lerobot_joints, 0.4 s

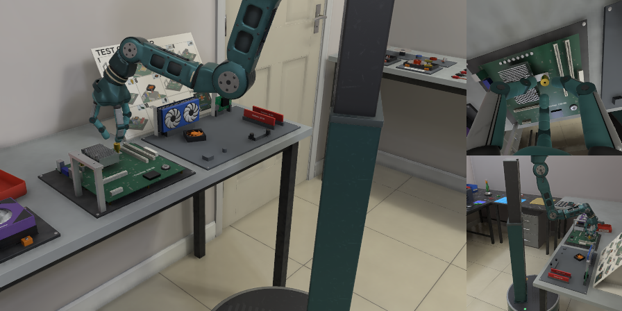R joints 3 10 97 12 -69 161, 502 0 87, 0 0 -100, -97 -26 0, 30, tips 0 -23 152, 20 12 153, -20 11 153. Torso joints 777. Base. Camera -83 1042 579, 21 -88 -43, -97 -25 2
{"j1.pos": 3.0, "j2.pos": 9.8, "j3.pos": 97.2, "j4.pos": 12.4, "j5.pos": -68.6, "j6.pos": 161.4, "grip.pos": 20, "thumb_x.pos": 0.0, "thumb_y.pos": -23.5, "thumb_z.pos": 152.4, "index_x.pos": 20.0, "index_y.pos": 11.5, "index_z.pos": 152.8, "middle_x.pos": -19.7, "middle_y.pos": 11.3, "middle_z.pos": 152.6, "t1.pos": 776.7, "forward.pos": 0.0, "left.pos": 0.0, "turn_left.pos": 0.0}

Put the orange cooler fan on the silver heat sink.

{"j1.pos": 14.3, "j2.pos": -5.3, "j3.pos": 110.6, "j4.pos": 26.8, "j5.pos": -55.9, "j6.pos": 138.6, "grip.pos": 52, "thumb_x.pos": 0.0, "thumb_y.pos": -48.5, "thumb_z.pos": 152.5, "index_x.pos": 41.6, "index_y.pos": 24.1, "index_z.pos": 152.8, "middle_x.pos": -41.8, "middle_y.pos": 23.9, "middle_z.pos": 152.7, "t1.pos": 776.7, "forward.pos": 0.0, "left.pos": 0.0, "turn_left.pos": 0.0}
